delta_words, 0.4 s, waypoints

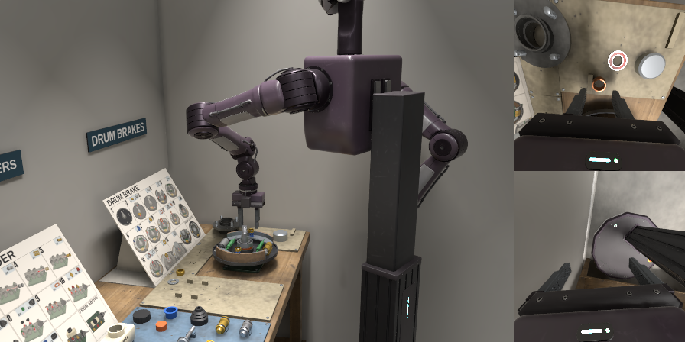R 447 775 1502, 1 100 1, 3 1 -100, 110. L -40 573 1542, 0 100 0, 97 0 -25, 47. Base. Camera 1502, 0 24 97, 100 2 0

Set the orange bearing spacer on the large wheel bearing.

R near 1 tipaway 0 L down 50 tipaway 0 B500500500
